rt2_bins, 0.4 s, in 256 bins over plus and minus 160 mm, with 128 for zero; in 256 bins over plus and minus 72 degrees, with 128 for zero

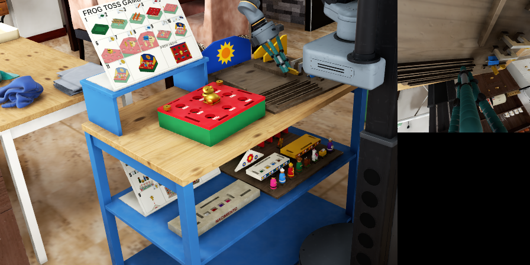R 467 -149 80, -51 -16 -84, 60 -77 -22, 12. Base. Camera -752 1366 816, 68 -57 -46, -67 -74 -8

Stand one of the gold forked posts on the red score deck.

0 139 192 153 131 105 127 255 128 128 128
